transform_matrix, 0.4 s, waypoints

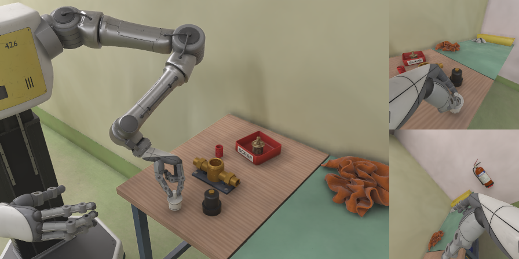R 678 -86 1129, -2 98 -18, 99 4 11, 104, tips 9 -10 133, 25 112 135, 7 113 135, -11 113 131. L 572 240 869, 55 -25 -80, -42 -91 0, 0, tips 17 -39 134, 17 -62 135, 7 -47 76, -11 -43 68. Base. Camera 1276 -285 1665, -63 55 -55, 67 74 -3
right matrix: -0.115 0.993 -0.017 0.678 0.179 0.038 0.983 -0.086 0.977 0.110 -0.182 1.129; gripper: 0.104; thumb: 0.009 -0.010 0.133; index: 0.025 0.112 0.135; middle: 0.007 0.113 0.135; ring: -0.011 0.113 0.131
left matrix: 0.726 -0.416 0.547 0.572 -0.332 -0.909 -0.251 0.240 0.602 0.001 -0.799 0.869; gripper: 0.000; thumb: 0.017 -0.039 0.134; index: 0.017 -0.062 0.135; middle: 0.007 -0.047 0.076; ring: -0.011 -0.043 0.068
base: 0.000 0.000 0.000

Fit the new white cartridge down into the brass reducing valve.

right matrix: -0.117 0.993 -0.017 0.677 0.179 0.038 0.983 -0.086 0.977 0.112 -0.182 1.129
left matrix: 0.730 -0.404 0.550 0.569 -0.327 -0.915 -0.238 0.270 0.600 -0.006 -0.800 0.942; thumb: 0.019 -0.062 0.126; index: 0.021 -0.040 0.126; middle: 0.007 -0.047 0.071; ring: -0.011 -0.044 0.063
